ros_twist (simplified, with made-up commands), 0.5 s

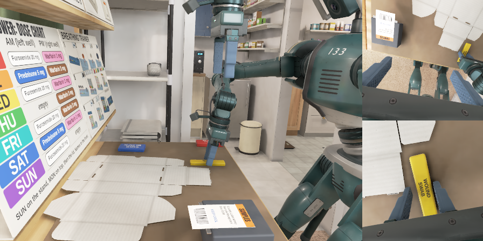R 425 -83 31, 20 -1 -98, -4 -100 1, 40. L 452 162 348, 0 0 -100, 0 -100 0, 110. Base. Camera 596 795 387, -8 -97 -24, -100 7 3

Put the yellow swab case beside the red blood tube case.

right_twist: {linear: {x: 0.001, y: -0.001, z: 0.000}, angular: {x: 0.00, y: 0.00, z: 0.00}}
right_gripper: {position: 0.016}
left_twist: {linear: {x: 0.000, y: 0.000, z: 0.000}, angular: {x: 0.00, y: 0.00, z: 0.00}}
left_gripper: {position: 0.110}
cmd_vel: {linear: {x: 0.000, y: 0.000}, angular: {z: 0.000}}
